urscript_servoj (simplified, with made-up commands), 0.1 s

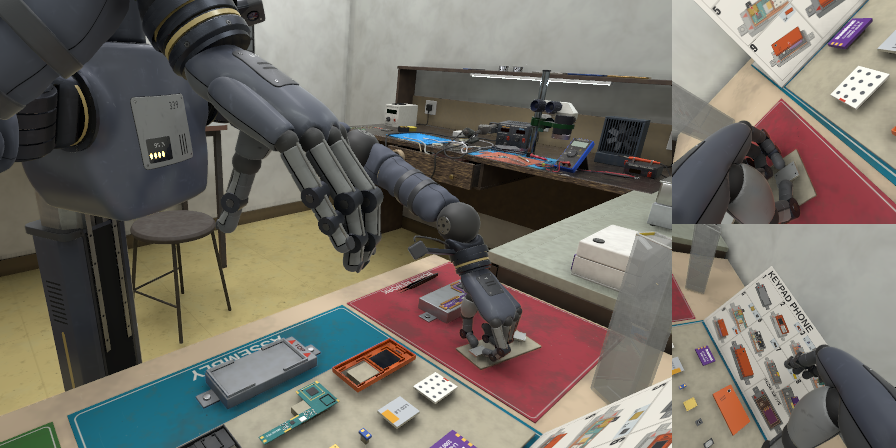R joints 73 62 -39 112 69 -98 38, 519 -323 1115, 0 0 -100, 100 0 0, 96, tips 15 -12 123, 21 106 124, 4 106 125, -13 107 122, -28 104 102. L joints 70 21 -86 59 77 -40 -3, 684 62 791, 1 -1 -100, -75 66 -2, 5, tips 17 -33 106, 18 -62 108, 6 -44 74, -10 -40 66, -21 -39 59. Torso joints 661. Base. Camera 661 -616 1242, -32 88 -35, 93 36 4
right: servoj([1.2672, 1.0838, -0.6814, 1.9548, 1.2068, -1.7133, 0.6569])
right: rq_move(0)
right: set_thumb([0.015, -0.012, 0.123])
right: set_index([0.021, 0.106, 0.124])
right: set_middle([0.004, 0.106, 0.125])
right: set_ring([-0.013, 0.107, 0.122])
right: set_little([-0.028, 0.104, 0.102])
left: servoj([1.2165, 0.3595, -1.4938, 1.0347, 1.3369, -0.6962, -0.0471])
left: rq_move(241)
left: set_thumb([0.017, -0.033, 0.106])
left: set_index([0.018, -0.062, 0.108])
left: set_middle([0.006, -0.044, 0.074])
left: set_ring([-0.010, -0.040, 0.066])
left: set_little([-0.021, -0.039, 0.059])
set_torso([0.661])
set_base([0.000, 0.000, 0.0000])

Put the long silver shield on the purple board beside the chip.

left: rq_move(244)
left: set_thumb([0.017, -0.032, 0.106])
left: set_index([0.018, -0.060, 0.108])
left: set_middle([0.006, -0.044, 0.073])
